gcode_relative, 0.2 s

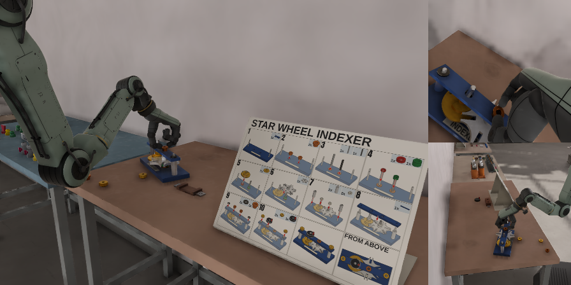R 534 294 90, 0 0 -100, 100 8 0, 9, tips 22 35 129, 24 73 131, 8 54 76, -13 52 68. Base. Camera 107 -821 442, 47 84 -27, 87 -49 -1

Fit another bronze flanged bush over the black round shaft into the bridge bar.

G91 G1 X-0.3 Y4.0 Z0.0 A0.0 B0.0 C0.0 S0.0
